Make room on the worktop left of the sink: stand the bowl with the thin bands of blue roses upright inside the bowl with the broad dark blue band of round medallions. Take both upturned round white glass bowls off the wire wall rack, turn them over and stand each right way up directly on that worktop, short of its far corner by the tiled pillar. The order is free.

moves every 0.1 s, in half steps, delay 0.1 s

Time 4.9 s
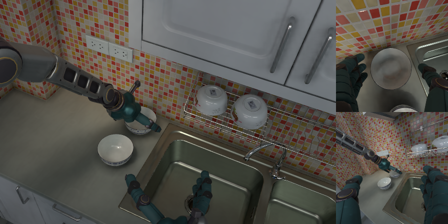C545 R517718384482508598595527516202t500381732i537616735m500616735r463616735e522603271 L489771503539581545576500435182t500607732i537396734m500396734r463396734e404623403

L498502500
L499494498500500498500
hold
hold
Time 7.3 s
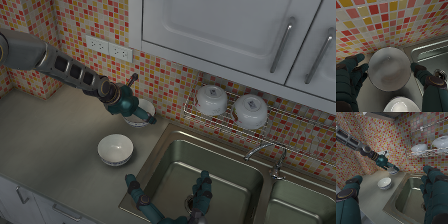C545 R517718383482507598595526516202t500381732i537616735m500616735r463616735e522603271 L487756499541579545575499434145t500580738i537396734m500407736r463396734e399610400

L447474403500502502500
L443494396
L441502395e488454472
L444502400
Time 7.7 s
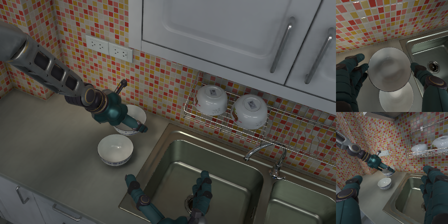C545 R517718383481507598595527516202t500381732i537616735m500616735r463616735e522604271 L477751479541579546575500433145t500580738i537396734m500407736r463396734e393594394

L450500408
L457500422
L466500436
L476500455
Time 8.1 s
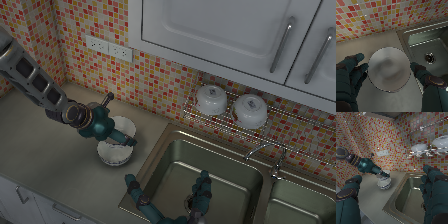C545 R517718383482507598595527516202t500381732i537616735m500616735r463616735e522604271 L468752462541579546575500433145t500580738i537396734m500407736r463396734e390586390

hold
L495498495498502501500
hold
hold
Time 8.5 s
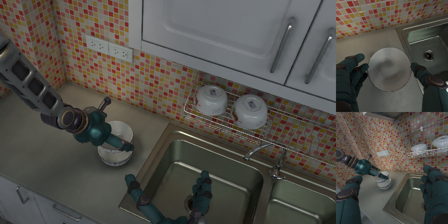C545 R517718383482508598595527516202t500381732i537616735m500616735r463616735e522603272 L466752458541580545574500433145t500580738i537396734m500407736r463396734e389584388

hold
L497494497
L497494495
L497494495
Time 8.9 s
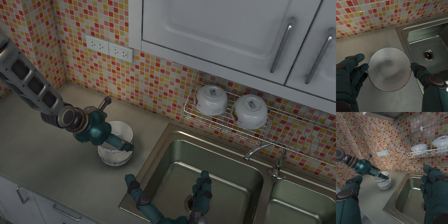C545 R517718383482508598595526516202t500381732i537616735m500616735r463616735e522603271 L466752458541580544574499433145t500580738i537396734m500407736r463396734e389584389

hold
hold
hold
L498514500
L499536498
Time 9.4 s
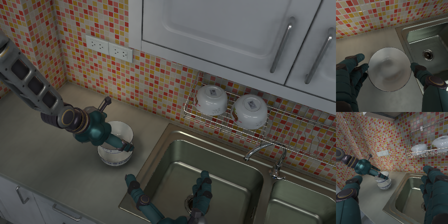C545 R517718383482508598595526516202t500381732i537616735m500616735r463616735e522603271 L466752458541580544574499433145t500580738i537396734m500407736r463396734e389584388

L497552497
L497550497
L497542497
L497534497
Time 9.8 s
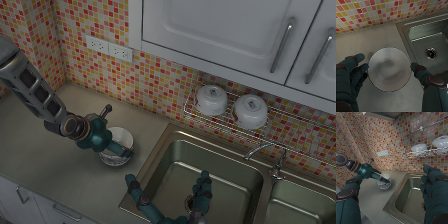C545 R517718383482508598595527516202t500381732i537616735m500616735r463616735e522603271 L466763458541580544574500433145t500580738i537396734m500407736r463396734e392591393

L496524499500500500500
L496516499
L499506498
hold
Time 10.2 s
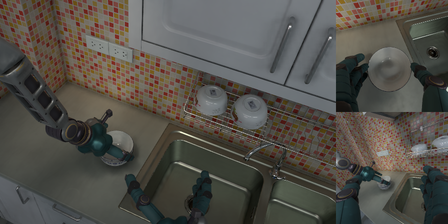C545 R517718383482508598595526516202t500381732i537616735m500616735r463616735e522603271 L466769458540580544574500433145t500580738i537396734m500407736r463396734e393596396

hold
hold
Lt500503497m500496500
Lt500502497
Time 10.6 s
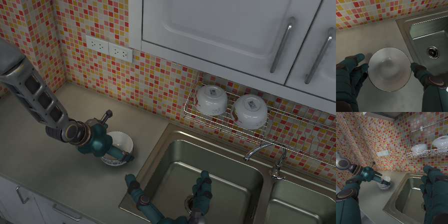C545 R517718383482508598595526516202t500381732i537616735m500616735r463616735e522603271 L466769458541580544574500433146t500580738i537396734m500406736r463396734e393596396

Lt500502497m500496500
Lt500504497m500496500
L496498499t500507497m500497500
Lt500512497m500499500
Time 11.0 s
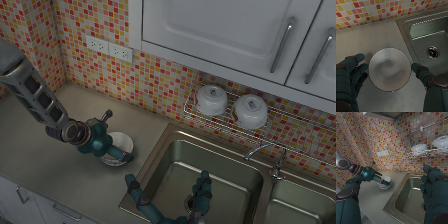C545 R517718383482508598595526516202t500381732i537616735m500616735r463616735e522603271 L466768458541580544574500433155t500584735i537396734m500401736r463396734e393596396

Lt500514497m500500499
Lt500511498m500499499
Lt500506499
hold
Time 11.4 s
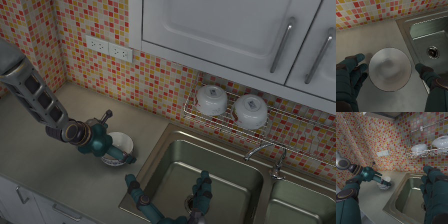C545 R517718383482508598595526516202t500381732i537616735m500616735r463616735e522603271 L466769458541580544574500433169t500597732i537396734m500400735r463396734e393596396

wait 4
L498496500
hold
hold
hold
R516490512497500495500t500505500i500495500m500495500r500495500 L496474499t500502500i500506500m500502499r500506500
R537482527494502492500t500511500i500489500m500489500r500489500 L495450497e494466474
R560470543489502487500t500511500i500489500m500489500r500489500 L495416497t500500501i500501501m500499500r500501501
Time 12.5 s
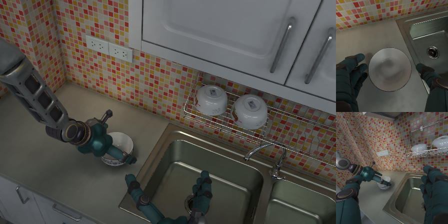C545 R518718384482508598595526515202t500382732i537615735m500615735r463615735e522603272 L466768458540580544574500433171t500599732i537398734m500400735r463398734e393596396

R572466550485502484500t500509499i500489499m500489499r500489499 L491402494500502498500t500494502i500501501m500501501r500501501
R585462557482504481500t500507499i500489499m500489499r500489499 L490396491504510491500t500501500i500501500m500501500r500501500
R588462562482506479500t500506500i500489500m500489500r500489500 L487410487506518483500t500502500
R589460565480506479500t500507500i500488500m500488500r500488500 L486430488510526476500t500503499e382484564
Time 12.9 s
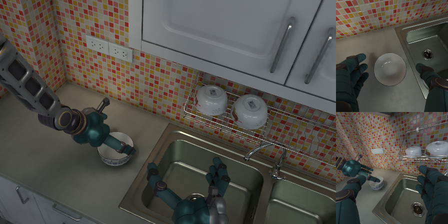C545 R532713394483518597597518514176t500395732i537599735m500599735r463599735e517594277 L465750456544578544572499431168t500598733i537401735m500402735r463401735e384582390

R589460565480506479500t500508500i500489500m500489500r500489500 L490446489509528471500e389504570
R590460563482508479500t500508500i500495500m500495500r500495500 L493458486509530469500e391524579
R588464560484508480500t500509500i500496500m500496500r500496500 L493464486507530469500e387538584
R586462560484508480500t500509499i500498500m500498500r500498500 L493466486507532469500e385550585
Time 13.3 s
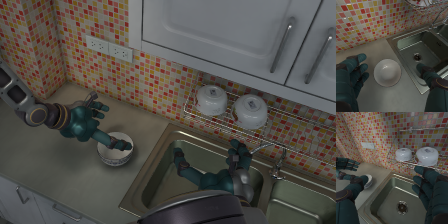C545 R551707407487532594599507511155t500404732i537586734m500586734r463586734e512588284 L464738454563567540558494419170t500600732i537402735m500402735r463402735e364580401

R588460560483508477500t500501500i500496500m500496500r500496500 L493468486507532469500e388558582
R590460563483508477500t500499500i500499500m500499500r500499500 L491468486507532469500
R590460563483508477500t500503500 L491468487508532467500
R589462567483510477500t500509501i500497501m500497501r500497501 L493468488510532467500
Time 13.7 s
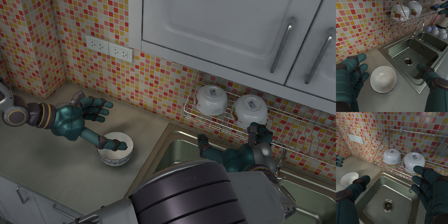C545 R569700419494543590599496509147t500408732i537584734m500584734r463584734e510586291 L464732450580551530540491409170t500600732i537402735m500402734r463402735e345588414

R588464569483510477500t500504500i500501500m500501500r500501500 L493468488510532467500
R580470577486508480500t500501500i500501500m500501500r500501500 L495466488510532467500
R573480583488508483500 L492468490508532467500
R549496588493508486500 L495470488507532469500e471570536
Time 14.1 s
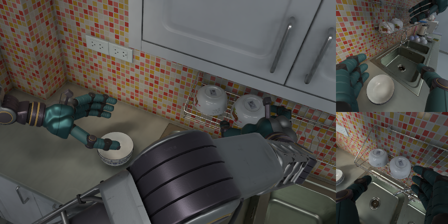C545 R587695433501554584598485508142t500413732i537584735m500584735r463584735e509588304 L464725448593532515518493402170t500600732i537402735m500402734r463402735e330599423

R529508585 L493470488509530469500e486568534
R512516571 L495468486509530469500
R505514557501504494500 L495468486509530469500
R500508535 L495468486509530469500
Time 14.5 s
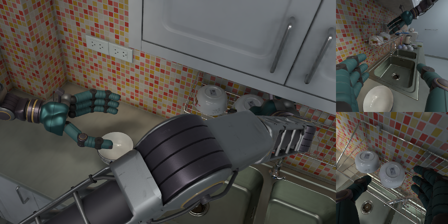C545 R595697449505557582598480508143t500413732i537584735m500584735r463584735e510596317 L464719445599514497497499400170t500600732i537402735m500402734r463402735e325610428

L495468488509530469500
L497470489509526471500
L498474489508524475500
L496478491507520479500
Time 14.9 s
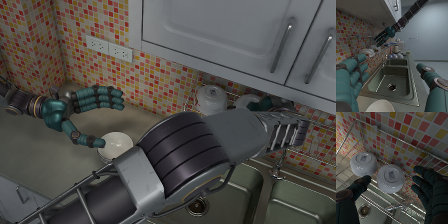C545 R595698454507557582597479507143t500413732i537584735m500584735r463584735e510598320 L464712442597496476477508403170t500600732i537402735m500402734r463402735e327621433

L498482493504516482500
R496496499 L497488495503508488500
hold
hold
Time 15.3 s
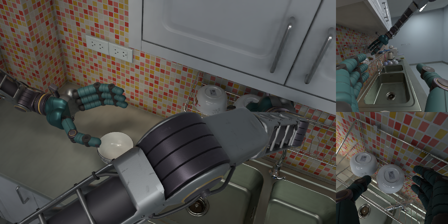C545 R595698454508557582597478506143t500413732i537584735m500584735r463584735e510598320 L463709440593487465467515407170t500600732i537402735m500402734r463402735e330628435

L497496497499500498500
hold
hold
R496496499
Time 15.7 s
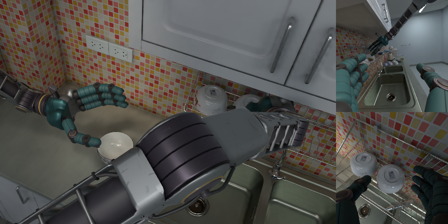C545 R595698454508557582597478506143t500413732i537584735m500584735r463584735e510598320 L463709440592486465467515407170t500600732i537402735m500402734r463402735e330629435

hold
R495492497
R495490497
hold
R494494499
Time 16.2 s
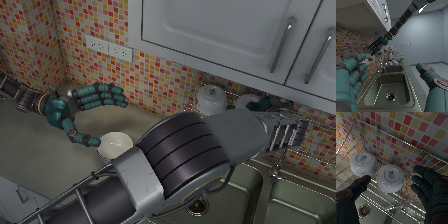C545 R595698454508557582597478506143t500413732i537584735m500584735r463584735e510597319 L463709440592485465467515407170t500600732i537402735m500402734r463402735e329629435

hold
hold
R497508505500502500500
R499524514
R498540524502502500500
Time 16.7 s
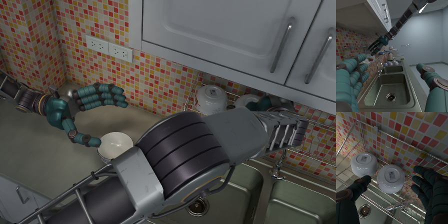C545 R595698454508557582597478506143t500413732i537584735m500584735r463584735e510598320 L463709440592485465467515407170t500600732i537402735m500402734r463402735e329629435

R501544531502502500500
R500538533
R500528533
R500520527
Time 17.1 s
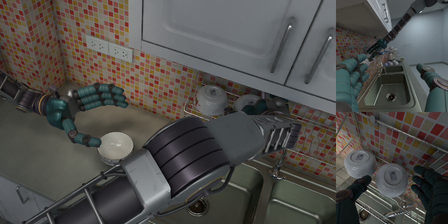C545 R595707460508557582598480505143t500413732i537584735m500584735r463584735e513605325 L464709440593486465467515407170t500600732i537402735m500402734r463402735e329629435

R498514518
R498504510
hold
R496494499500502500500
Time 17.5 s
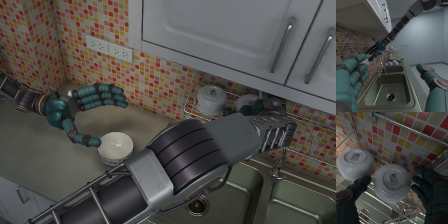C545 R596711465508557582598479505143t500413732i537584735m500584735r463584735e514610328 L463709440593486465467515407170t500600732i537402735m500402734r463402735e329629435

hold
hold
hold
hold
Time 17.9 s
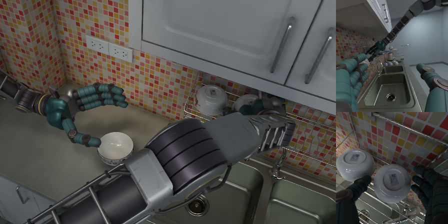C545 R596711465509557582598479504143t500413732i537584735m500584735r463584735e513610328 L463709440592485465467515407170t500600732i537402735m500402734r463402735e329629435

hold
R499494498
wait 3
Rt500512500m500488500r500488500
Rt500520502m500487501r500487501
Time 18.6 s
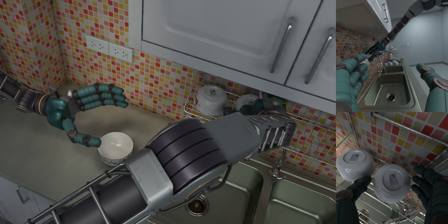C545 R596711465509557582598479504143t500413732i537584735m500584735r463584735e513610328 L463709440592485465467515407170t500600732i537402735m500402734r463402735e330629435

Rt500520501m500487500r500487500
Rt500504500m500487500r500487500
Rt500520500r500487500
Rt500520500
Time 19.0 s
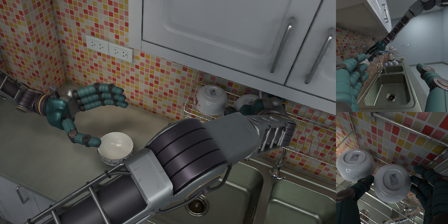C545 R596711465509557582598479504123t500423733i537584735m500575735r463574735e513610328 L463709440592485465467515407170t500600732i537402735m500402734r463402735e330629435

hold
Rt500522499
Rt500522499
Rt500522499
Rm500487500
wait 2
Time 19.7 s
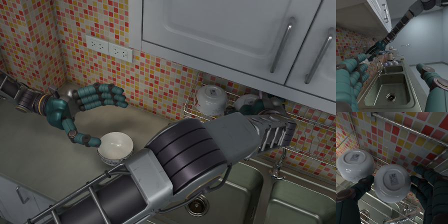C545 R596711465508557582598480504122t500425734i537584735m500575735r463574735e513610328 L463709440592485465467515407170t500600732i537402735m500402734r463402735e330629435

R498480493505500497500
R495460485509500498500
R494432472515500497500
R491414459519500498500
R480420436518500502500e504460431
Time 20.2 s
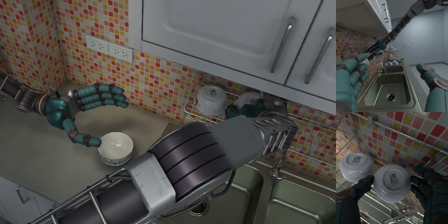C545 R596705463510552585598478503122t500425734i537584735m500575735r463575735e514606322 L464709440592485465467515407170t500600732i537402735m500402734r463402735e330629435

R469440414515498508500
R458468399507496512500
R453482394503496515500
R452492392500494516500
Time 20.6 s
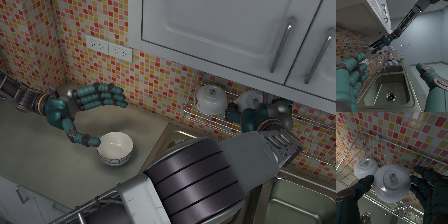C545 R591694447510544589598480499122t500425734i537584735m500575735r463575735e513595305 L463709440592485465467515407170t500600732i537402735m500402734r463402735e329630435

R450492391500494516500
R452494390500494516500
R449494395502494519500
R441498410500494527500
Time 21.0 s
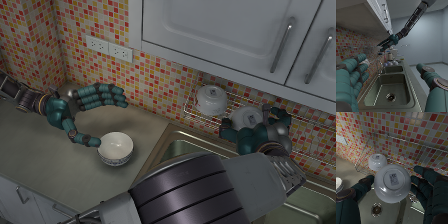C545 R582693426505544589599490499122t500425734i537584735m500575735r463575735e509585292 L463709440592485465467515407170t500600732i537402735m500402734r463402735e330630435

R432504432500494535500
R429508462499492539500
R431512486500492541500
R435510505500494541500
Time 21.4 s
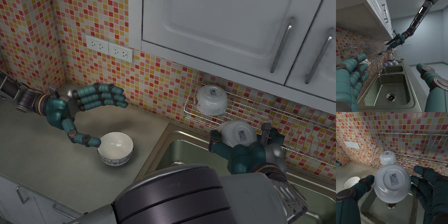C545 R570694411495544590599510500122t500425734i537584735m500575735r463575735e506581285 L463709440592485465467515407170t500600732i537402735m500402734r463402735e330630435

R436514511500494543500
R435512513500494541500
R438512512500496541500
R437512514501496539500
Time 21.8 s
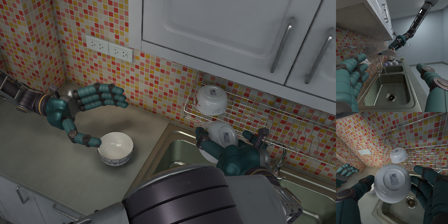C545 R557698413481540589592538503122t500425734i537584735m500575735r463575735e509584288 L464709440592486465467515407170t500600732i537402735m500402734r463402735e330630435

R437514514503496540500
R437514516503498540500
R437514514501498539500
R437512514501498539500
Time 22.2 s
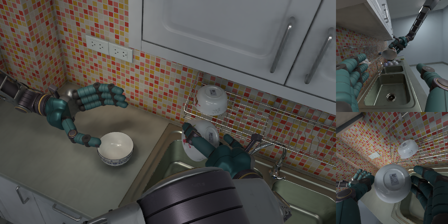C545 R545701416469533589578563504122t500426734i537584735m500576735r463575735e513590290 L463709440593486465467515407170t500600732i537402735m500402734r463402735e329629435

R435514513501496539500
R437516514501496539500
R437514514501498539500
R437514514503498540500
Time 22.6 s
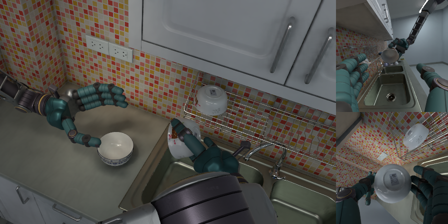C545 R532704419460523589557582505122t500426734i537584735m500576735r463575735e517596294 L463709440593486465467515407170t500600732i537402735m500402734r463402735e329629435

R435512513503498540500
R435516513501498539500
R437514514501498539500
R435514513501498537500
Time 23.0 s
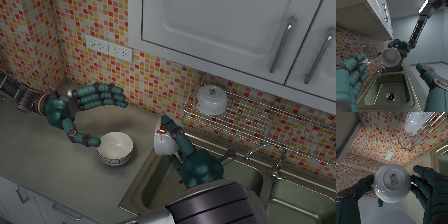C545 R520707422455510589532595506122t500426734i537584735m500576735r463575735e521605296 L463709440593486465467515407170t500600732i537402735m500402734r463402735e329629435

R435514513501498539500
R433516513501498539500
R435516513501498539500
R435514513501498539500
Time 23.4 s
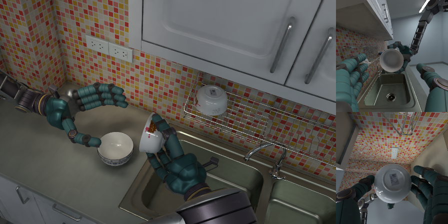C545 R507711425453497588504600506122t500426734i537584735m500576735r463575735e525616300 L463709440593486465467515407170t500600732i537402735m500402734r463402735e329629435

R437514514501498537500
R439512512500498535500
R446510512501498531500
R453508507500498525500
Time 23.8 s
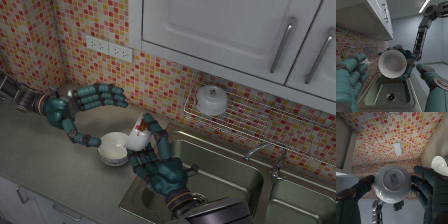C545 R495714428455483588477597506122t500426734i537584735m500576735r463576735e529628303 L463709440593486465467515407170t500600732i537402735m500402734r463402735e329629435

R464506506499500520500
R479500503499500512500
hold
hold
